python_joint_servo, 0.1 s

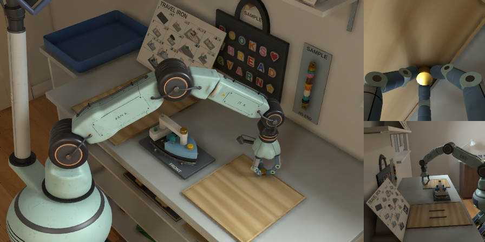R joints 32 46 68 6 58 -35, 509 -336 22, 0 0 -100, 100 0 0, 20, tips 0 -18 146, 16 9 146, -15 9 146. Torso joints 245. Base. Camera -560 -1107 1261, 52 58 -62, 75 -66 0
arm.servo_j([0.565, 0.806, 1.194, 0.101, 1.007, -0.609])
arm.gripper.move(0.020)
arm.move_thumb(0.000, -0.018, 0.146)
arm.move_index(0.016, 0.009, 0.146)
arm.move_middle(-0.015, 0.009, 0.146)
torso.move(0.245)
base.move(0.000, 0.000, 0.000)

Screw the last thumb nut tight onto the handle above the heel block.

arm.servo_j([0.558, 0.775, 1.228, 0.100, 1.004, -0.645])
arm.gripper.move(0.006)
arm.move_thumb(0.000, -0.013, 0.143)
arm.move_index(0.009, 0.005, 0.142)
arm.move_middle(-0.007, 0.005, 0.142)
